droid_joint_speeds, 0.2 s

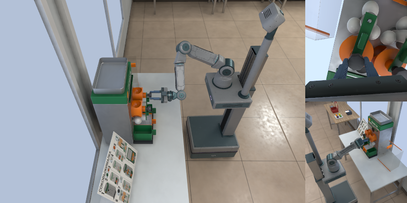R joints 14 63 52 120 13 -93 111, 658 186 318, 100 -5 0, 5 92 -40, 40. Torso joints 598. Base. Camera 675 1311 1547, -2 -65 -76, -100 4 -1

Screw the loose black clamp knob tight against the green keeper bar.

[0.26, 0.33, 0.38, 0.00, -0.25, -0.07, 0.95, 0.73, 0.001, 0.000, 0.000, 0.00]
